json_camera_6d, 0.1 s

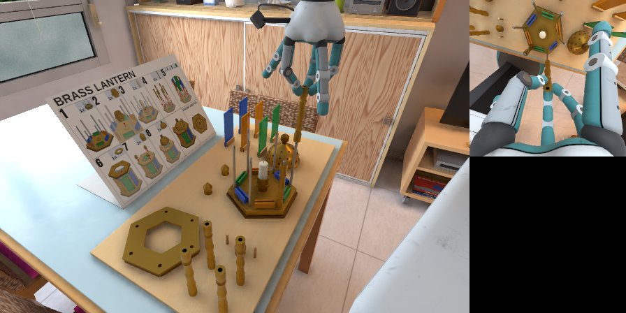R 138 -135 520, 1 81 58, 92 -24 31, 10, tips 0 -13 146, 98 -32 141, 8 10 146, -7 10 146, -94 -30 144. Camera 488, -1 -82 -58
{"arm": {"position": [0.138, -0.135, 0.520], "rotation": [-0.388, -0.530, 0.754, 0.922, -0.236, 0.308], "gripper": 0.010, "thumb": [0.000, -0.013, 0.146], "index": [0.098, -0.032, 0.141], "middle": [0.008, 0.010, 0.146], "ring": [-0.007, 0.010, 0.146], "little": [-0.094, -0.030, 0.144]}}

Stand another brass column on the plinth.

{"arm": {"position": [0.137, -0.130, 0.522], "rotation": [-0.388, -0.531, 0.754, 0.922, -0.235, 0.308], "gripper": 0.000, "thumb": [0.000, 0.001, 0.137], "index": [0.100, -0.032, 0.140], "middle": [0.000, 0.000, 0.138], "ring": [0.001, -0.001, 0.138], "little": [-0.094, -0.030, 0.144]}}
